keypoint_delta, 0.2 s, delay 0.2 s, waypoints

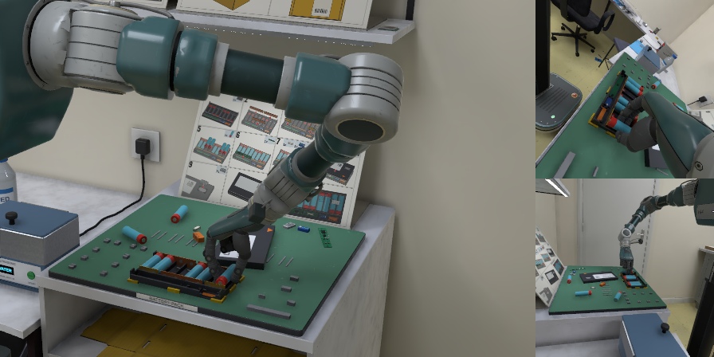R -46 638 1237, -2 100 1, -93 -2 38, 13, tips 15 32 124, 24 60 126, 6 60 125, -10 42 56, -22 42 51. Base. Camera 677, 2 34 94, 100 -4 0

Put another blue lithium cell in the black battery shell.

R500501501487499505512500495t501514495i498492497m500494497r500499501l500500500 B500500500
